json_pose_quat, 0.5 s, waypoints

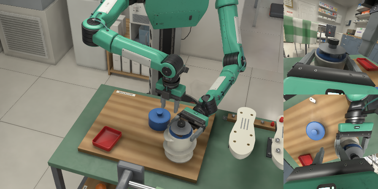R 685 -141 196, 0 1 -100, 62 78 1, 46. L 778 -111 142, 68 -73 0, -73 -68 0, 99. Base. Camera 1753 -401 1184, -76 10 -64, 14 99 -1
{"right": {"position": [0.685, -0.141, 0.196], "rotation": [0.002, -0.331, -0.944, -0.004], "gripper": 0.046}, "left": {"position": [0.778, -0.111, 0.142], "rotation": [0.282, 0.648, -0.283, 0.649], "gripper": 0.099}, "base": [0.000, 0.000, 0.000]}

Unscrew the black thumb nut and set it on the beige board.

{"right": {"position": [0.764, -0.119, 0.235], "rotation": [0.004, -0.755, -0.656, -0.003]}, "left": {"position": [0.778, -0.112, 0.140], "rotation": [0.282, 0.649, -0.285, 0.646], "gripper": 0.080}}
